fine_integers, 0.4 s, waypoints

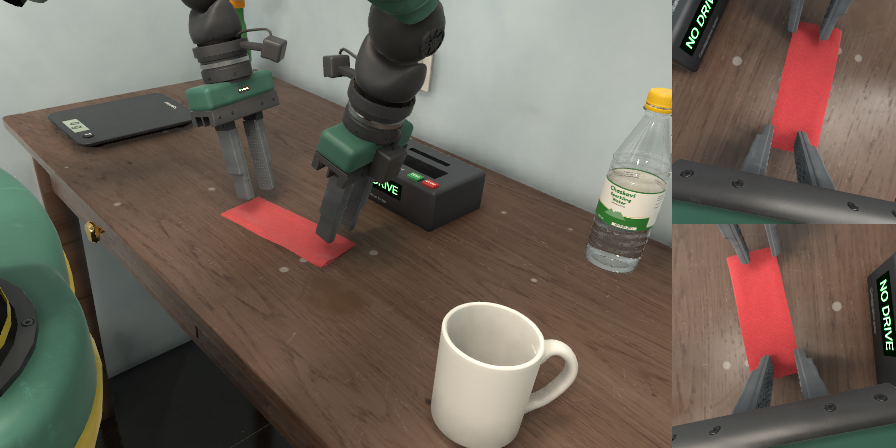R 533 -96 33, 2 28 -96, 100 -3 1, 28. L 538 50 33, 0 -28 -96, -100 3 -1, 28. Base. Camera 32 -472 405, 69 52 -51, 62 -78 4
53316,-9553,3296,-21061,-20410,-3149,2810,53816,5035,3294,20392,-21009,3101,2766,0,0,0

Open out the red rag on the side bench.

55050,-9496,2222,-22618,-22018,-429,2810,55377,4548,2237,22003,-22585,355,2766,-1,17,1
